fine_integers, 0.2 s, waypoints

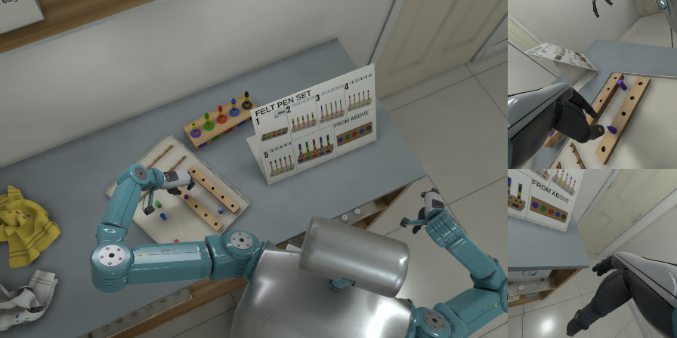R 464 -193 137, 0 1 -100, 100 0 0, 96, tips 15 -12 123, 21 106 124, 4 106 125. L 261 504 84, 3 -3 -100, -76 65 -4, 8, tips 15 -30 124, 15 -64 125, 7 -43 74. Base. Camera -74 121 1384, 35 15 -93, 40 -92 0
46351,-19291,13698,-22174,-22199,-62,9600,1501,-1200,12308,2122,10562,12425,404,10632,12533,26132,50426,8373,-13093,28375,-647,824,1504,-3021,12449,1538,-6353,12512,667,-4337,7398,0,0,0

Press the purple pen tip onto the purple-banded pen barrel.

46340,-19288,13704,-22179,-22203,-62,9600,1500,-1198,12308,2123,10560,12426,403,10630,12534,25867,50461,7709,-13123,28340,-631,815,1506,-2972,12446,1534,-6320,12505,661,-4354,7330,-2,1,1
